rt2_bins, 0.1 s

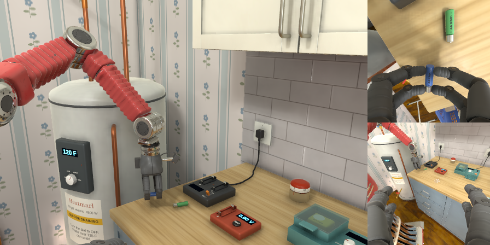R 392 -108 334, 6 91 -40, 100 -8 -3, 126, tips 18 -74 147, 18 74 147, -18 74 147, -18 -74 147. L 296 547 28, 0 0 -100, 38 -93 0, 10, tips 18 14 130, 18 -12 130, -18 -13 130, -18 13 130. Camera 569 -313 519, -19 95 -27, 98 19 -1

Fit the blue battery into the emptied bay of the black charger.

0 128 128 128 128 128 128 0 128 128 128 128 128 128 128 128 128 128 128 128 135 133 134 130 124 133 242 128 128 128 128 128 128 128 128 128 128 128 128
